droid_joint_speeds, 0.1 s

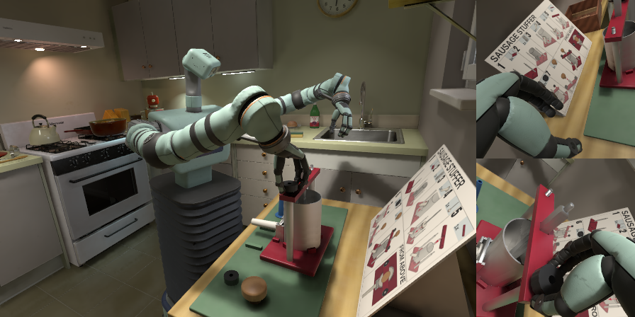R joints 91 35 -36 45 130 -111 -16, 636 -121 222, 0 0 -100, 15 99 0, 33, tips 13 16 105, 18 62 105, 3 62 105. L joints 80 92 -53 98 141 -75 28, 509 301 261, -15 -31 -94, -91 42 0, 39, tips 13 -13 104, 18 -65 106, 4 -65 105. Torso joints 226. Base. Camera 976 -551 448, -74 61 -28, 65 76 -6

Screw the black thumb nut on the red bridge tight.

[-0.12, 0.10, 0.01, 0.29, -0.06, 0.16, 0.11, 0.64, 0.001, 0.030, -0.010, -0.005, -0.009, -0.005, 0.000, 0.011, -0.005, 0.01, 0.00, 0.00, 0.01, -0.01, 0.00, 0.02, 0.51, 0.000, 0.000, 0.000, 0.000, 0.000, 0.000, 0.000, 0.000, 0.000, 0.000, 0.000, 0.000, 0.00]
